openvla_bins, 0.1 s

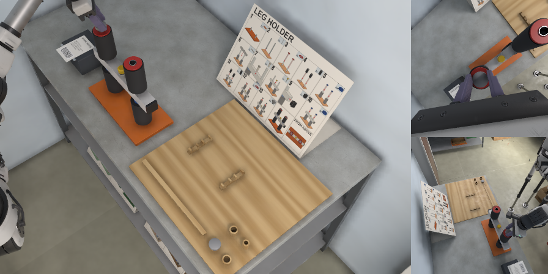R -306 -336 1358, 33 46 83, 22 81 -54, 33. Camera 2039, 0 -55 -83

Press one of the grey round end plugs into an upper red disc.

128 129 129 128 128 128 53
